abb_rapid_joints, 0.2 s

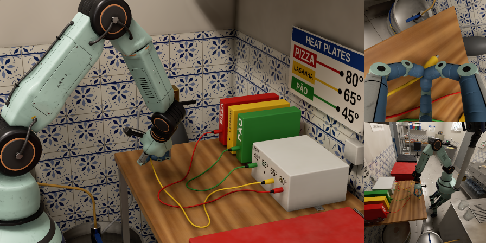R joints -15 30 118 -113 -41 99, 379 266 64, -7 63 -78, 81 49 32, 2, tips 0 -10 132, 5 3 129, -9 7 132. Torso joints 285. Base. Camera -13 -1258 817, 29 88 -37, 95 -31 0
MoveAbsJ [-14.6,29.8,118.5,-113.0,-40.6,98.6], vmax, fine, tool0;
g_MoveTo 1.6;
Set_thumb [0.0,-9.9,132.1];
Set_index [5.0,2.8,128.6];
Set_middle [-8.6,6.5,132.4];
Set_torso [285.0];
Set_base [0.0,0.0,0.0];

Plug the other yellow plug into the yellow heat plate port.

MoveAbsJ [-15.5,28.3,119.5,-105.7,-36.7,100.8], vmax, fine, tool0;
g_MoveTo 0.0;
Set_thumb [0.0,-3.9,127.6];
Set_index [1.0,0.3,125.4];
Set_middle [0.0,0.0,124.9];
Set_base [0.1,0.0,0.0];
